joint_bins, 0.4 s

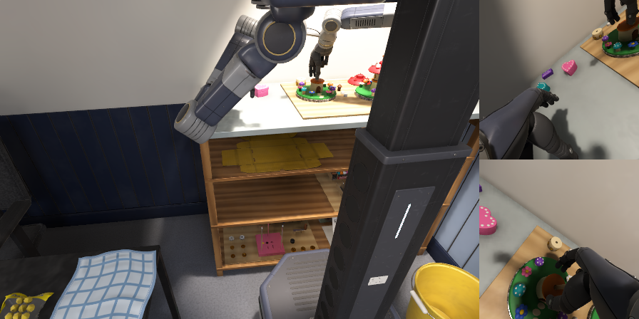R joints 22 89 -95 81 61 -73 71, 581 -72 954, -11 1 -99, 99 -11 -11, 54, tips 15 13 125, 24 81 126, 6 82 126, -10 40 66, -21 39 60. L joints 71 46 -73 130 36 -98 32, 406 234 975, 0 0 -100, -100 0 0, 96, tips 15 12 123, 21 -106 124, 4 -106 125, -13 -107 122, -28 -104 102. Torso joints 583. Base. Camera -532 367 1303, 83 -8 -55, -11 -99 -3

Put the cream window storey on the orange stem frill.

102 116 131 68 131 172 59 145 128 127 128 128 129 128 128 128 128 128 128 128 128 128 128 131 124 122 128 124 131 126 255 128 128 128 128 128 128 128 128 128 128 128 128 128 128 128 133 128 128 128
